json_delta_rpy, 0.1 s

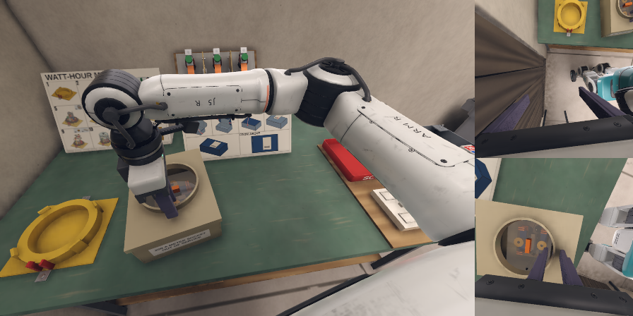R 404 43 126, 0 0 -100, -100 -1 0, 30. L 139 506 413, 0 0 -100, 0 -100 0, 128. Base. Head -20 44. Camera 147 -28 489, 68 -25 -69, -34 -94 0

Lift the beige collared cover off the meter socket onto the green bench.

{"right": {"position": {"x": 0.5, "y": 0.0, "z": -2.1}}}
